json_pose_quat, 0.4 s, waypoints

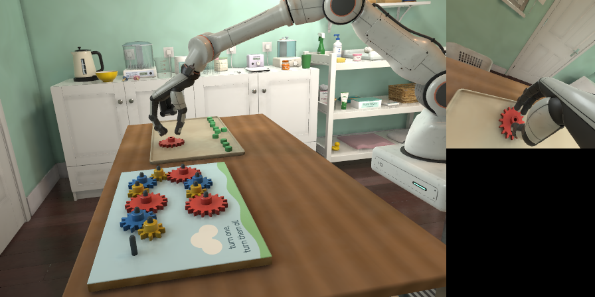R 790 -335 60, 0 0 -100, 92 -40 0, 30, tips 21 41 176, 34 92 178, 9 93 178, -14 57 94, -31 56 84. Base. Camera 797 786 348, -15 -94 -31, -98 18 -5
{"arm": {"position": [0.790, -0.335, 0.060], "rotation": [0.002, -0.836, -0.548, 0.001], "gripper": 0.030, "thumb": [0.021, 0.041, 0.176], "index": [0.034, 0.092, 0.178], "middle": [0.009, 0.093, 0.178], "ring": [-0.014, 0.057, 0.094], "little": [-0.031, 0.056, 0.084]}, "base": [0.000, 0.000, 0.000]}

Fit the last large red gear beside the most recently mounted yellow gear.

{"arm": {"position": [0.789, -0.338, 0.037], "rotation": [-0.001, -0.836, -0.548, -0.002], "thumb": [0.021, 0.040, 0.176], "index": [0.034, 0.093, 0.178], "middle": [0.009, 0.093, 0.177], "little": [-0.030, 0.056, 0.084]}}
